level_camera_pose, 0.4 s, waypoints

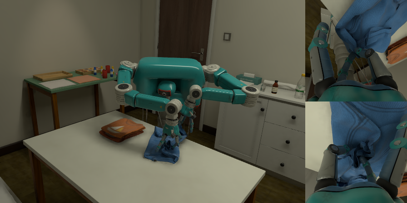R 105 623 1103, -4 100 2, -72 -4 69, 29, tips 0 -21 123, 96 0 109, 0 21 124, -96 0 108. L 175 583 1283, -33 94 7, -45 -9 -89, 0, tips 0 4 123, 76 0 121, 0 -8 121, -85 0 118. Base. Camera 655, 1 33 94, 100 -3 0
R526656526496600502428496569029t500500500i500500500m500500500r500500500 L544646571467594507455491411000t500500500i500500500m500500500r500500500 B500500500

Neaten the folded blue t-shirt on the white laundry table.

R526656526495600503428494569017t500505500i499500500m500494500 Lt500477483m500527479r499500500
